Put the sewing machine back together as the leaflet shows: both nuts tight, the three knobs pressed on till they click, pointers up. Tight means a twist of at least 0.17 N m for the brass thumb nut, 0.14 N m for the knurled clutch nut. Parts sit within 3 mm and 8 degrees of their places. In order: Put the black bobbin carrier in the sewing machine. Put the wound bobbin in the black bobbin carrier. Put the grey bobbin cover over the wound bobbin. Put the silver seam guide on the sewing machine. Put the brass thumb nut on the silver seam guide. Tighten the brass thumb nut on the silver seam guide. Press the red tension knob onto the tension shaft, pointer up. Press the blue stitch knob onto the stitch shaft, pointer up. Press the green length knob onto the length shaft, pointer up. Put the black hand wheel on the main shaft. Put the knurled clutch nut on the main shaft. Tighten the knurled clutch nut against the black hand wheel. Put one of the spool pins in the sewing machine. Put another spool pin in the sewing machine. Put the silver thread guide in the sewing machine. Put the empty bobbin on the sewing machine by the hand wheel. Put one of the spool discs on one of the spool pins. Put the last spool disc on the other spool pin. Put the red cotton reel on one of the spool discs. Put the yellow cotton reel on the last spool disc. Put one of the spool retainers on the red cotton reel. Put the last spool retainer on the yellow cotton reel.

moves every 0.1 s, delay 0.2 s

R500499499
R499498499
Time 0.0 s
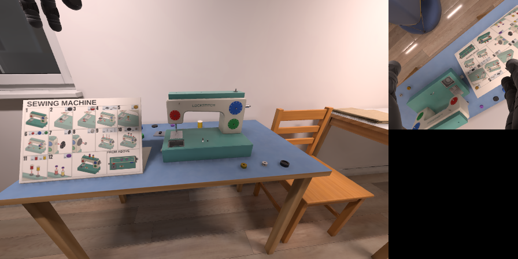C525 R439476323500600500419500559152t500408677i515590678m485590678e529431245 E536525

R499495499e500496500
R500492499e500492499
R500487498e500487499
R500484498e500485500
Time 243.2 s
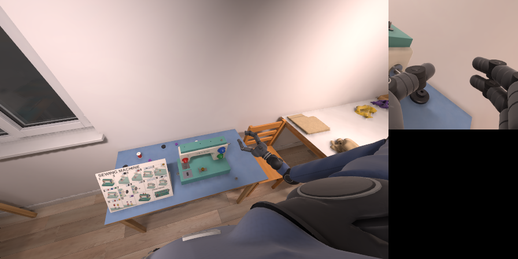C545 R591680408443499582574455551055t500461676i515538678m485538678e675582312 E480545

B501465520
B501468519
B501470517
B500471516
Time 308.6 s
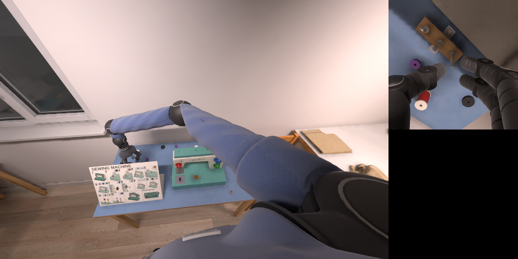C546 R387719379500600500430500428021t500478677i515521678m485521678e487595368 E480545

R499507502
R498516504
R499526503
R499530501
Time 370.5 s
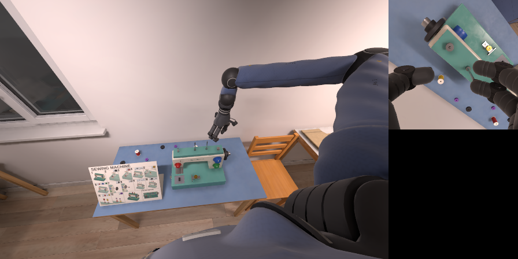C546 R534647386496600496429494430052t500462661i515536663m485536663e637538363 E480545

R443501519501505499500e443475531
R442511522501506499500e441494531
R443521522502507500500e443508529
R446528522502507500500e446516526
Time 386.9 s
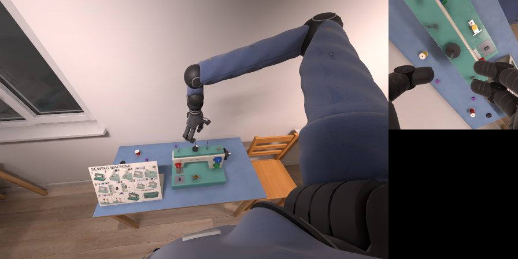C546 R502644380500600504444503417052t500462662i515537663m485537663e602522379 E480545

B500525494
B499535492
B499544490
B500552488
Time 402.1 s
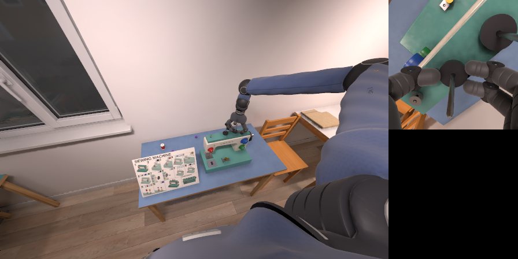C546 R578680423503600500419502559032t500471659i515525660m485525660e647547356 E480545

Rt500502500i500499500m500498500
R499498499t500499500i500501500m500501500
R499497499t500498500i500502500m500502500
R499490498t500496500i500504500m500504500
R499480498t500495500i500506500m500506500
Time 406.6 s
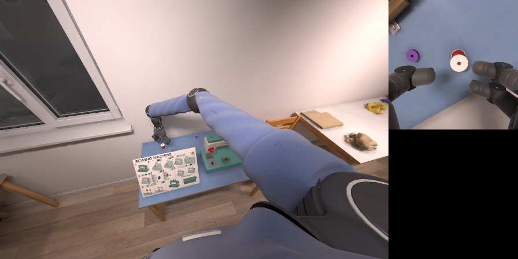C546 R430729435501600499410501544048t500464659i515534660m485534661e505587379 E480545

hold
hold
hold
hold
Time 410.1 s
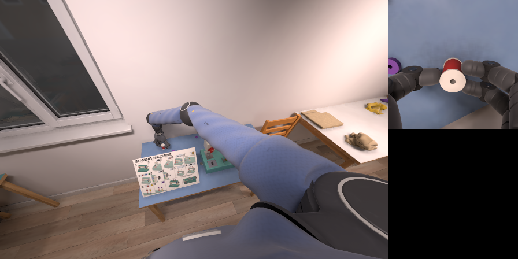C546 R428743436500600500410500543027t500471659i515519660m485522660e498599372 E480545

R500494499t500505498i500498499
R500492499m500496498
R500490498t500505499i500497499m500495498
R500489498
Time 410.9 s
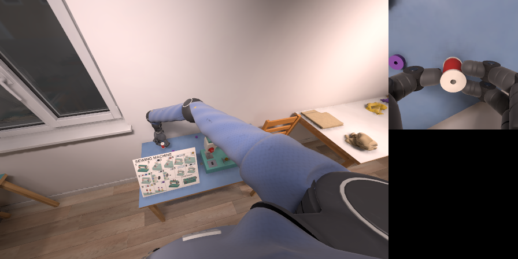C546 R428738436500600500410500543024t500474659i515520660m485521661e501595375 E480545

hold
R503488498e500492502
R508476497
R517465497m500494497
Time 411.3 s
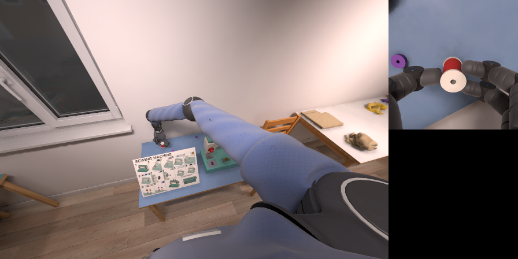C546 R428737435500600500410500543024t500474659i515520660m485521661e502592377 E480545

R524460495t500505498i500496499m500493497
R533453495
R538450494e547463519
R542449494i500496498e550460515
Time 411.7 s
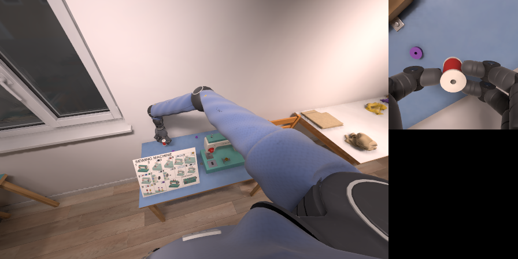C546 R436722434500600501410500543024t500474659i515520660m485521661e521578386 E480545

R543450495
R545451495
R547453495
R548454496
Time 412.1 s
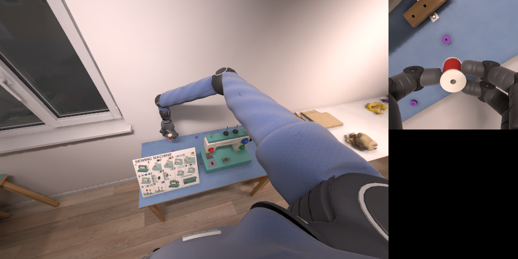C546 R454701432500600502410499543024t500474659i515519660m485521661e545561392 E480545

R550455497e550469499
R550456498499501500500e550468496
R550456499
R551456499500500499500
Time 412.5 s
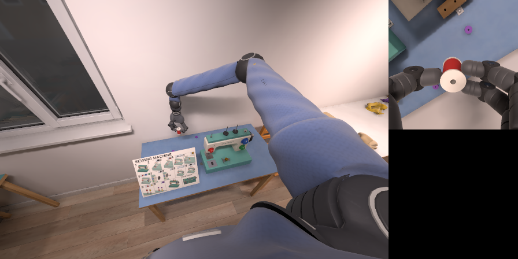C546 R475682431499600501410499544024t500474659i515519660m485521661e569547391 E480545

R551460497
R554464495500500500500e553480484
R558469492e554483481
R560474490e554488479
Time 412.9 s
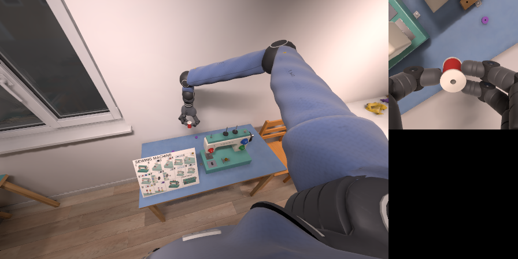C546 R497665431499600503410498544024t500474659i515519660m485521661e592538385 E480545

R561476490e553491477
R562480489m500492496e552495475
R561480489e552497472
R561482489e551500470
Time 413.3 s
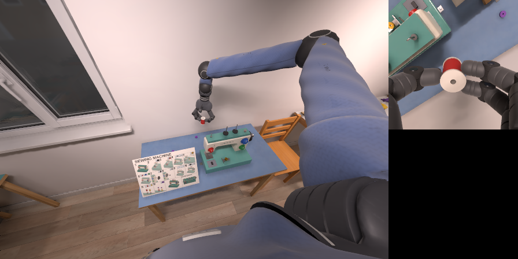C546 R523654427498600503410497544024t500474659i515519660m485521661e617532375 E480545

R560485489e548501469
R553489490e540503472
R544494492e531505477
R531501494
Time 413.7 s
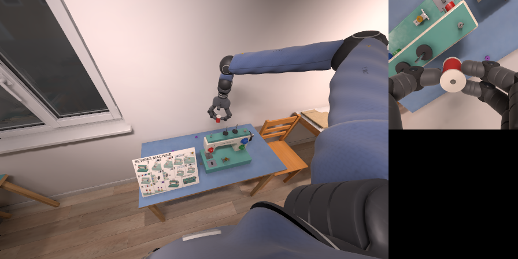C546 R549648423498600503410497544024t500474659i515519660m485521661e637532361 E480545

R518505496
R507504497
hold
hold
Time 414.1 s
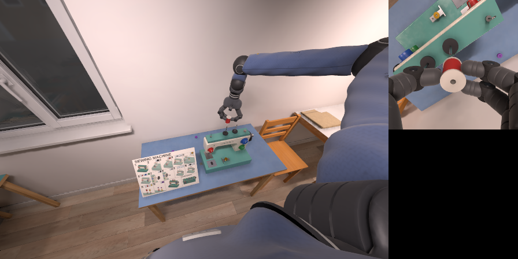C546 R560649421498600502410498544024t500474659i515519660m485521661e644534356 E480545

R500498498
hold
R498502496
R495507491501500499500
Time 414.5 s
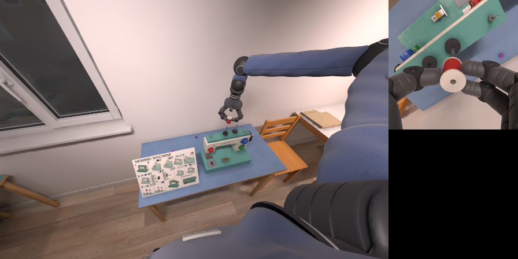C546 R561649421499600502410498544024t500474659i515519660m485521661e644534356 E480545

R494510489
R496511491501500500500
R498508495501500500500
R499505497
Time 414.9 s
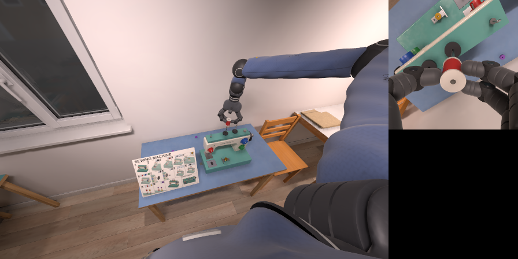C546 R559653418500600503410498544024t500474659i515519660m485521661e644536357 E480545

R499503499
R499503499
R499502499
hold
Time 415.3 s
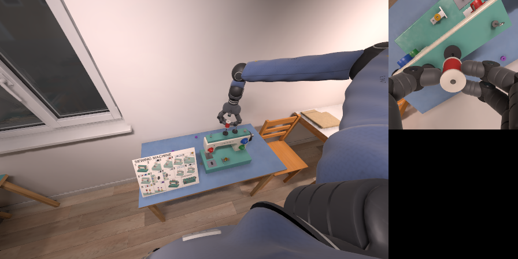C546 R559656418500600504410498544024t500474659i515519660m485521661e644537357 E480545

hold
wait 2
R499498498
R498498498
hold
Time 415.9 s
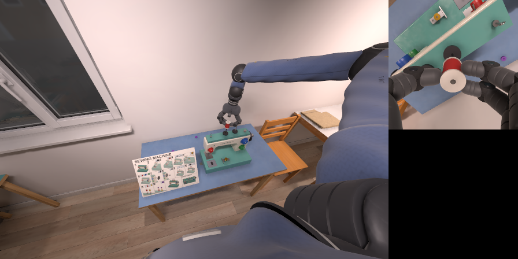C546 R559656418500600504410498544024t500474659i515519660m485521661e644537357 E480545

hold
hold
R500509498e498503502
R500520498e496506504
R499526498
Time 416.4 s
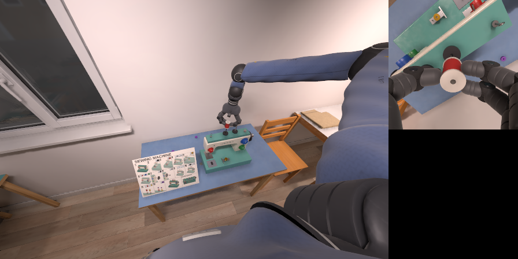C546 R559657418500600504410498544024t500474659i515519660m485521661e643537357 E480545

R498525499
R499523498
R500518498
R500510498
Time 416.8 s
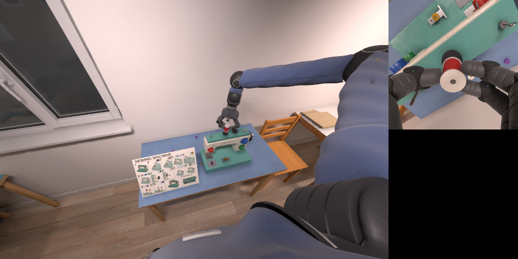C546 R559668418500600503410499544024t500474659i515519660m485521661e641541360 E480545

hold
hold
hold
R500499498t500504500i500497499m500494497
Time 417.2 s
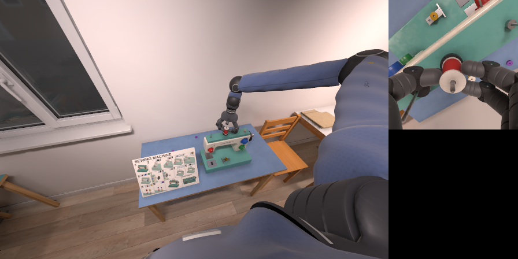C546 R559672418500600504410498544024t500474658i515519660m485520660e641543360 E480545

R500498498t500501500i500499500m500498499
Rt500499500i500501500m500501500
R499497498t500498499i500502500m500502500
R499489498t500497499i500504500m500504500
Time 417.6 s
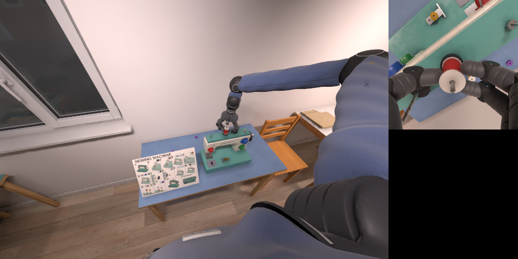C546 R559672418500600504410498544024t500473659i515519660m485520660e641543360 E480545

R499479497t500496500i500505500m500504500e504492496
R499468497t500492501i500511500m500510500e504488495
R499462497t500496500e505487494
R499465497t500498500m500506500e504489495
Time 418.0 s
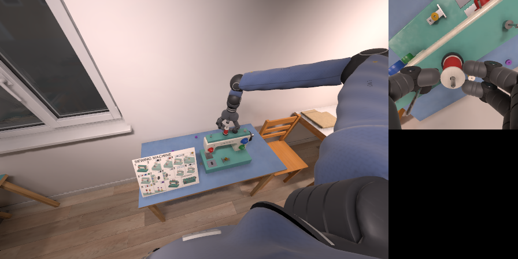C546 R559666417499600504410498544032t500469658i515524660m485525660e643539358 E480545

R500472498
R500484499
R499494499
hold
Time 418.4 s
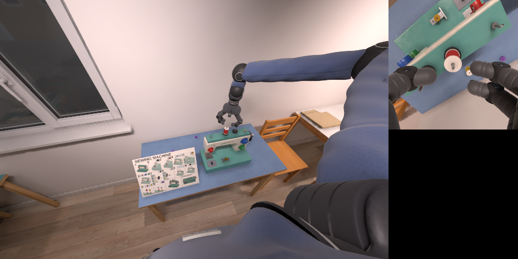C546 R559653417499600504410498544043t500466659i515532660m485532660e644535356 E480545

hold
R499488501t500498500i500503500m500503500
R499478505
R498478516500501500500i500502500
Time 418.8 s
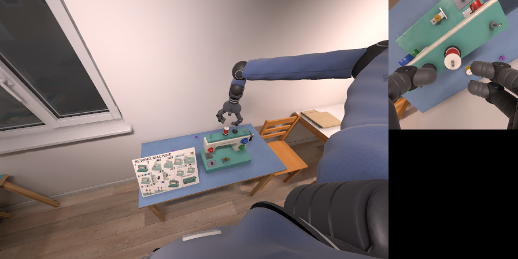C546 R559653417500600503410498544044t500466659i515532660m485532660e644535356 E480545

R496486529500502500500
R494500538499506500500e474495520
R493515542499510500500
R492531541499512500500
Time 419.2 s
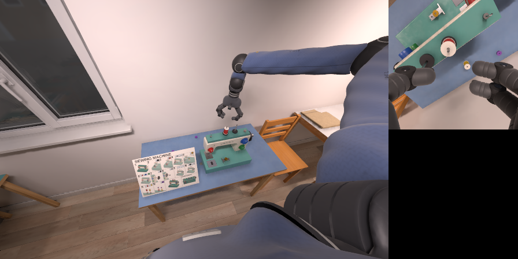C546 R558646427499600503411498546048t500464659i515534660m485535660e638532361 E480545

R494545538500513500500
R496554534501511500500e469528524
R498557530501509500500e469530522
R498559527501507500500e469532520
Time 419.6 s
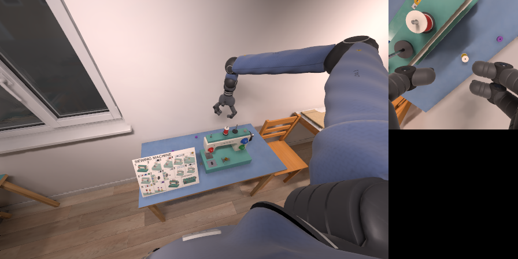C546 R556661444500600500421500561048t500464659i515534660m485535660e624539371 E480545

R499562524501506500500e470538518
R499562521502505500500
R500563519502504500500e469540514
R500565517502503500500
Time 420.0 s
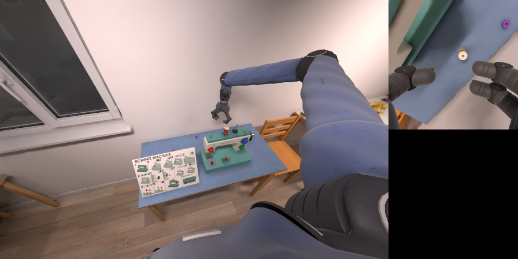C546 R555687456500600499428501569048t500464659i515534660m485535660e611553379 E480545

R500564514502502500500
R500558509
R500549506e473539505
R500536503e477530504
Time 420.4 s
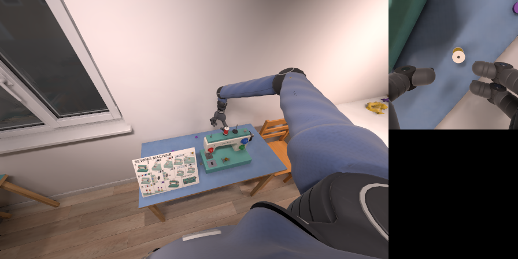C546 R556715464500600499430501572048t500464659i515534660m485535660e598571383 E480545

R499524500e484524502
R500512498e491516501
R500503498501500500500e494509500
Re494506501
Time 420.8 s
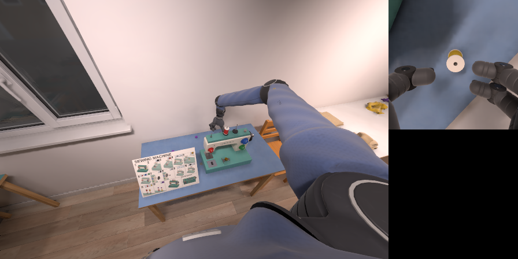C546 R556730466500600499430501572048t500464659i515534660m485535660e592579384 E480545

hold
R499500498
R498509499
R497519500
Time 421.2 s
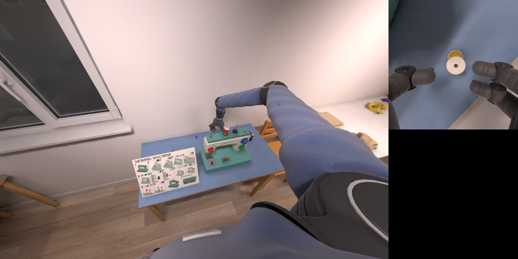C546 R556730466500600500430500572048t500464659i515534660m485535660e592579384 E480545

R497524499
R498522499
R499516498
R500509499
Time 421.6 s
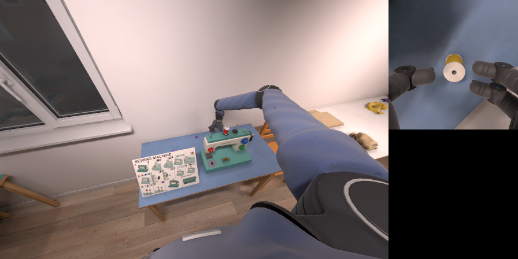C546 R555739466500600499430501572048t500464659i515534660m485535660e586587384 E480545

R500503498
hold
R499498499
hold
